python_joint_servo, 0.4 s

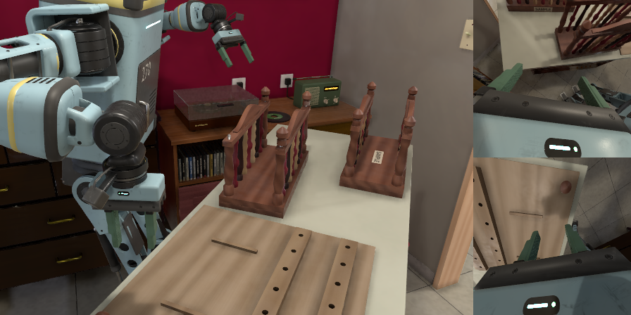R joints 101 118 -103 121 -96 81 -86, 182 -571 164, 0 0 -100, -100 1 0, 50. L joints 128 104 -111 136 96 -60 -7, 339 351 296, 49 -42 -76, -64 -76 0, 110. Torso joints 512. Base. Camera 373 -1125 585, -3 91 -42, 100 4 2
right.servo_j([1.766, 2.066, -1.794, 2.114, -1.684, 1.419, -1.499])
right.gripper.move(0.050)
left.servo_j([2.238, 1.810, -1.932, 2.382, 1.671, -1.055, -0.117])
left.gripper.move(0.110)
torso.move(0.512)
base.move(0.000, 0.000, 0.000)

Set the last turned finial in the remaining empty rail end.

right.servo_j([1.751, 2.128, -1.876, 2.001, -1.700, 1.315, -1.962])
left.servo_j([2.241, 1.811, -1.928, 2.384, 1.673, -1.057, -0.116])
